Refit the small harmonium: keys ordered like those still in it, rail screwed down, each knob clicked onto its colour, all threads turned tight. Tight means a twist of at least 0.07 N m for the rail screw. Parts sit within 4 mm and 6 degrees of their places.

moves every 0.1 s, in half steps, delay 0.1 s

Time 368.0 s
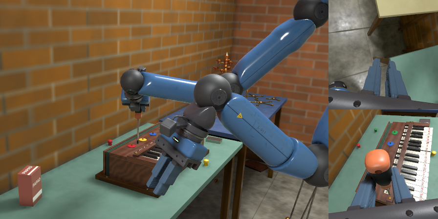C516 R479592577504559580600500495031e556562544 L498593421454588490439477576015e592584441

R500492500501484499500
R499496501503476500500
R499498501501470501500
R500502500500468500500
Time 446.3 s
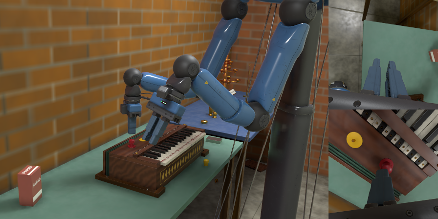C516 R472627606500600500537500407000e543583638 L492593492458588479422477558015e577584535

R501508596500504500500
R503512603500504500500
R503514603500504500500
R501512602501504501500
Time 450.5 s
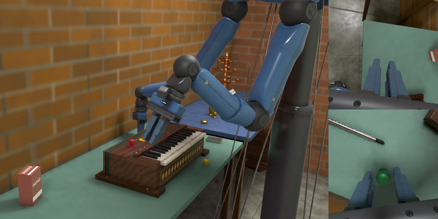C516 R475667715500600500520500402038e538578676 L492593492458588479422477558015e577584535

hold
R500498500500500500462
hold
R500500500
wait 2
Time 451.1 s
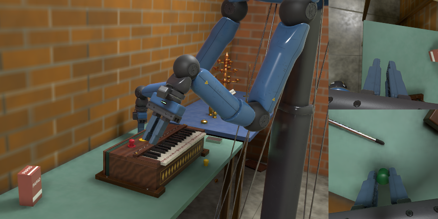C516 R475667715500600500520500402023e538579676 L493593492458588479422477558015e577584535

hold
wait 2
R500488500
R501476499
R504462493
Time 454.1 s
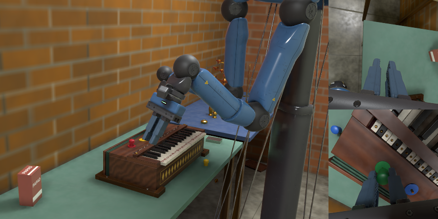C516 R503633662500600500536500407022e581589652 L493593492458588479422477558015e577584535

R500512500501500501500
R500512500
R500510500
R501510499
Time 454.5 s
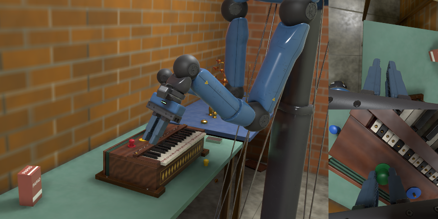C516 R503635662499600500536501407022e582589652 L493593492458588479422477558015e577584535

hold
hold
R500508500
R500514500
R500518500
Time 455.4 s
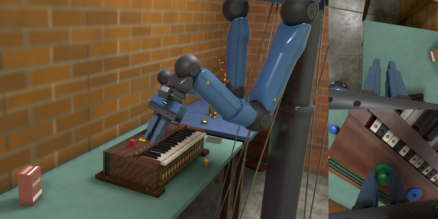C516 R503636662498600501536501407022e582589652 L493592492458588479422477558015e577583535

R501514499
R501504499
R501500499
R501496499
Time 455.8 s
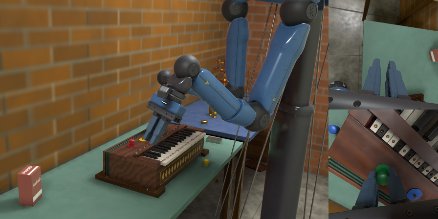C516 R503636662499600501536501407022e582589652 L493593492458588479422477558015e577584535

hold
hold
hold
hold
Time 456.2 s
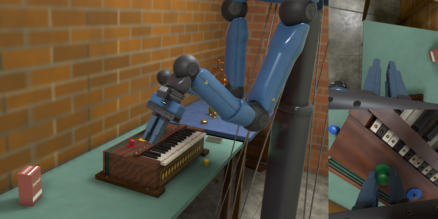C516 R503636662499600501536501407022e582589652 L492592492458588479422477558015e577584535

hold
R501486499
R501472499
R501472499
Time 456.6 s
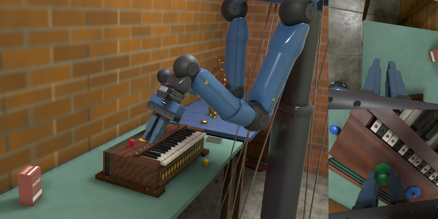C516 R503634662499600500536501407022e582589652 L492592492458588479422477558015e577584535

R500482500
R499492501
R499496501
hold
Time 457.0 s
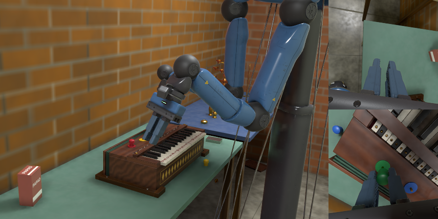C516 R503631661499600500536501407022e581589652 L493593492458588479422477558015e577584535

hold
R501508501
R501516501500500497500
R500516500
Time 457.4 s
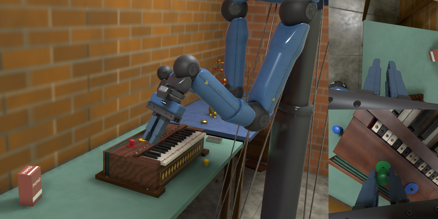C516 R504632662500600500536500407022e581589652 L493593492458588479422477558015e577584535

R500514500
R500514500
R500512500
R500510500
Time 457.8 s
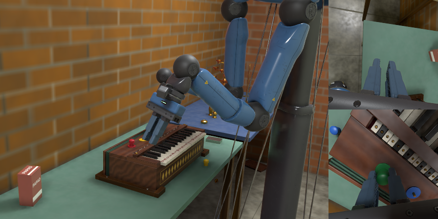C516 R503635662501600500536500407022e581589652 L492593492458588479422477558015e577584535

R501510501
hold
hold
R500510500500500500500
R501518499
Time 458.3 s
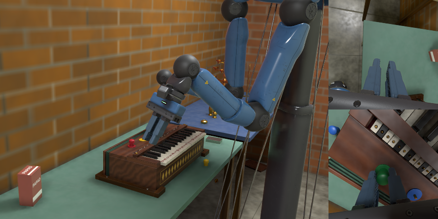C516 R503636662500600500536500407022e582589652 L493593492458588479422477558015e577584535

R501526499
R500532500
R501532501
hold
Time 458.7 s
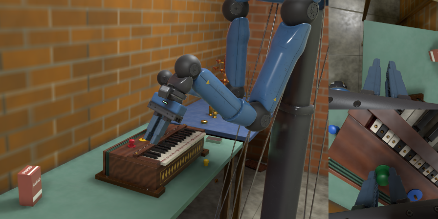C516 R503637662499600501536501407023e582589652 L493592492458588479422477558015e577583535

R503524500
hold
R503520500
R501514499
R500506500
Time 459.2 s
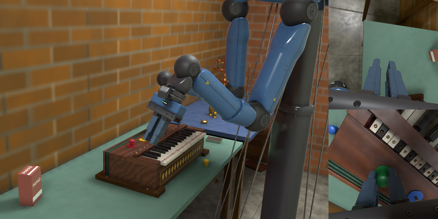C516 R503638662499600500536501407022e582589652 L493593492458588479422477558015e577584535

R500500500
R500498500
R501496499
hold
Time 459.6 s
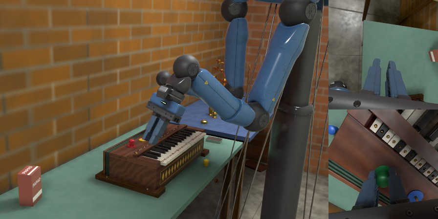C516 R503638662500600500536500407022e582589652 L492593492458588479422477558015e577584535

hold
R500500500
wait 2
R500500500500500500510
R500500500500500500508
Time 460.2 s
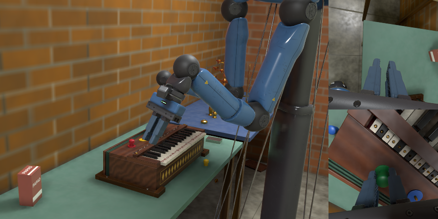C516 R503637662500600500536500407022e582589652 L492592492458588479422477558015e577584535

hold
hold
hold
hold
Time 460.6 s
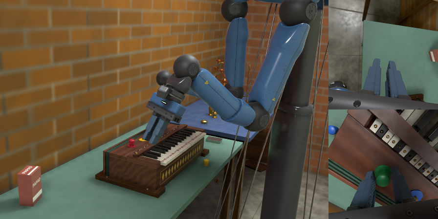C516 R503637662500600500536500407030e582589652 L493592492458588479422477558015e577584535

hold
hold
R501486501
R501474501
R500464500
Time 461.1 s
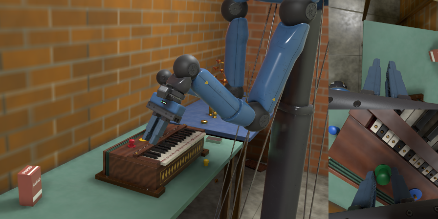C516 R503635662500600500536500407030e582589652 L493593492458588479422477558015e577584535

R500458500500500500470
R500466500
R500480500
hold
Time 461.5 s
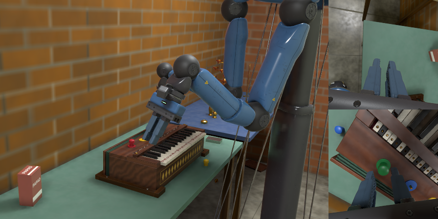C516 R503628662500600500536500407030e580589652 L493593492458588479422477558015e577584535

R500500500
hold
hold
hold
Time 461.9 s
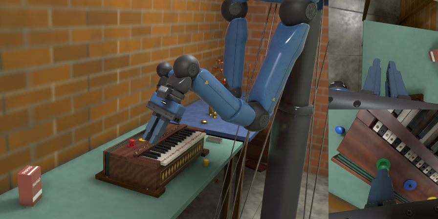C516 R503627662500600500536500407000e580589652 L493593492458588479422477558015e577584535

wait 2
R500510500499500501500
R501520499
R503518500
R500514500
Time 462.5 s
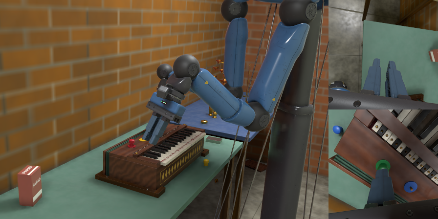C516 R503630662500600500536500407000e581589652 L493593492458588479422477558015e577584535

R500512500
R500510500
R500506500
hold
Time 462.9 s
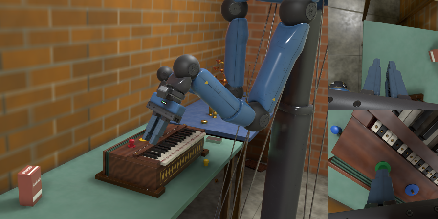C516 R503632662500600500536500407000e582589652 L493592492458588479422477558015e577584535

hold
hold
R500512500
R500518500
R500526500
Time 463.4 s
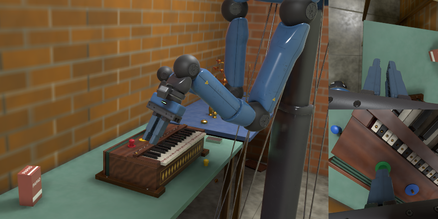C516 R503632662499600500536500407000e582589652 L493592492458588479422477558015e577583535

R500534500
hold
R500534500
hold
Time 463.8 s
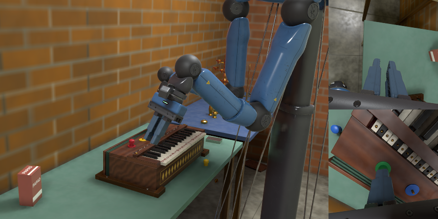C516 R503633662498600500536501407000e581589652 L493592491458588479422476558015e577583535

hold
R500516500
R500500500
R500484500
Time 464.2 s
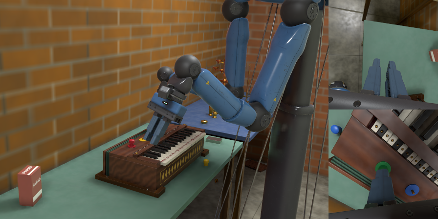C516 R503633662499600500536500407000e581589652 L493593492458588479422477558015e577584535

R500472500
R503478500
hold
hold
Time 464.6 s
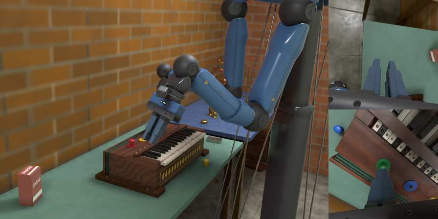C516 R503629662500600500536500407000e581589652 L492592492458588479422477558015e577584535

hold
hold
hold
R500500500
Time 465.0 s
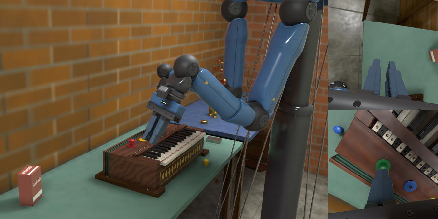C516 R503629662500600500536500407000e581589652 L492592492458588479422477558015e577584535

R500500500
hold
hold
hold
R499494499
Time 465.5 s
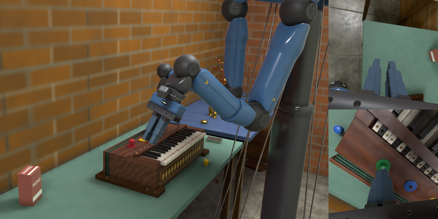C516 R503629662500600500536500407000e581589652 L493592492458588479422477558015e577584535

R501486493
R507486482
R512490464
R516496449
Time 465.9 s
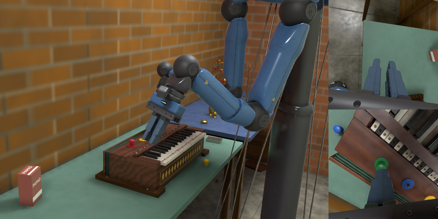C516 R504627660500600500536500407000e581589652 L492593492458588479422477558015e577584535

R519502440
R518504445
R514506457
R507504476499500499500
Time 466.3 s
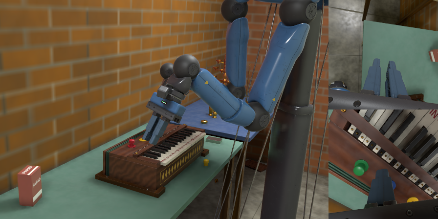C516 R507627648500600500536500407000e585589653 L493593492458588479422477558015e577584535

hold
hold
hold
B496500500
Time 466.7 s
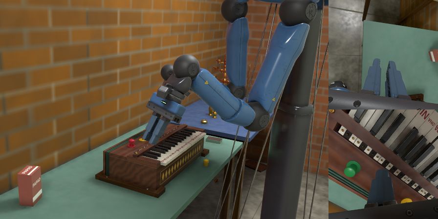C516 R508627645500600500536500407000e585589654 L492593492458588479422477558015e577584535

B484500500
B468499500
B455498500
B450497500
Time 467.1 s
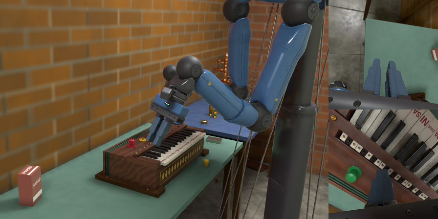C516 R513628646501600500536500407000e591589656 L497594493459589479421477558015e584584537

B453497500
B464498500
B480499500
hold
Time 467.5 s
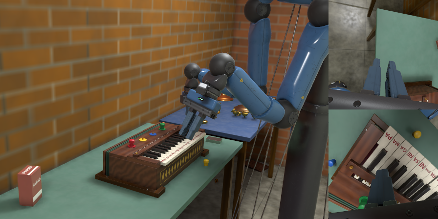C516 R536627655499600499536500407000e611589663 L521591502457588478422476558015e603584544

hold
hold
hold
hold
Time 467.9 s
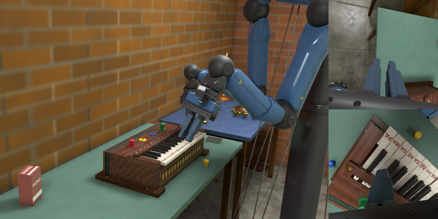C516 R534628654500600500536500407000e611589663 L518593501458588479422477558015e604584544

hold
hold
hold
hold
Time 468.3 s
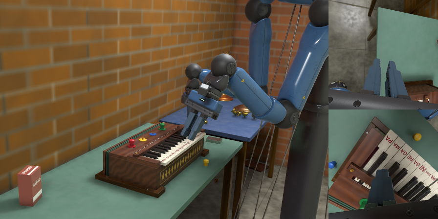C516 R536627655500600500536500407000e612589663 L520592502458588479422477558015e604584544

hold
R507502493501508501538
R518504484500518503500
R525506474501526504500
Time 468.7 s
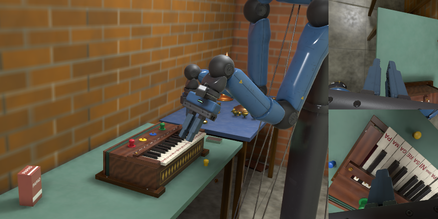C516 R535628653500600500534500406000e612589664 L519593501458588479422477558015e604584544

R526510467501534504500
R528512463501538504500
R526512461500536506500
R528512463500536506500
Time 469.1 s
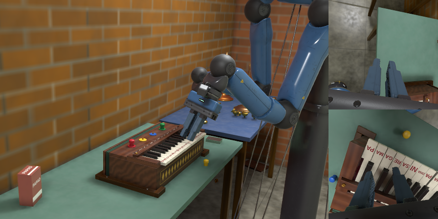C516 R541630647497600502510502401038e618588667 L520592501458588479422477558015e604584544

R529510464500538506500
R529510464500538506500
R528512463497536506500
R528522466497534506500
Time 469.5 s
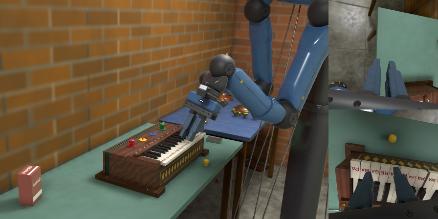C516 R547632638493600504481503402038e621587672 L519593501458588479422477558015e604584544

R524534470499532504500
R518556476499526504500
R514574483499518504500
R510574490499512501500
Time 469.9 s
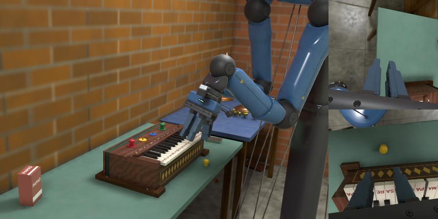C516 R552641631490599506459501409038e621586677 L519593501458588479422477558015e604584544

R506562494
R503540497499502501500
R501520499
R500508500
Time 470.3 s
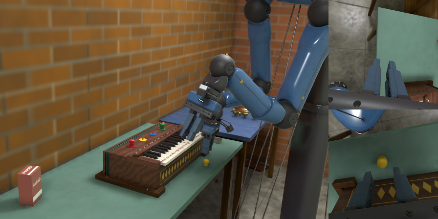C516 R554654630489599506453500412038e620586678 L519593501458588479422477558015e604584544

hold
hold
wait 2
R503498500
hold
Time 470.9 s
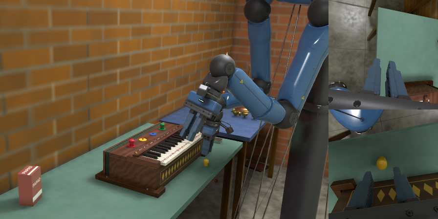C516 R554655630489599506453500412038e620586678 L519593501458588479422477558015e604584544

hold
hold
R501512501
R501524501
R501534501
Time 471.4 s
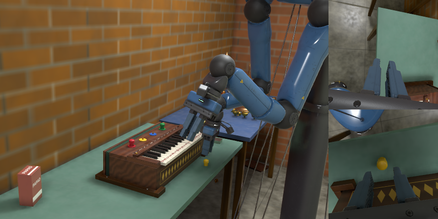C516 R554656630489599506453500412038e620586678 L519593501458588479422477558015e604584544

R500538500
R500534500
R500526500
R501518501
